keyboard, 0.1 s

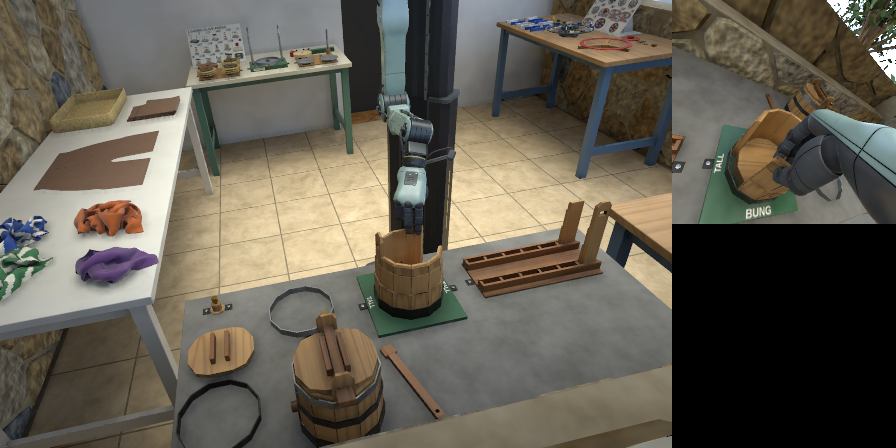R 162 746 1067, -1 100 -3, -31 -3 -95, 5, tips 19 45 148, 31 69 150, 8 69 150, -13 52 68. Base. Camera 935, -4 56 83, 100 8 0

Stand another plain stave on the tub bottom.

> f5 x5 thumb -1 -1 0 index 0 -1 -1 middle 0 0 -1
